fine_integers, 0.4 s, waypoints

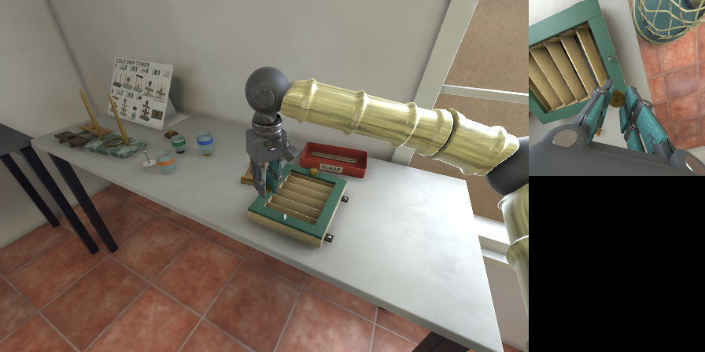R 595 108 130, 1 1 -100, -60 80 0, 21. Base. Camera 136 17 498, 79 16 -59, 20 -98 0
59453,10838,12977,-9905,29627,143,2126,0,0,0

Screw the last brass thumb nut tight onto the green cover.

57650,5575,13309,-18665,25159,24,1332,0,0,-3
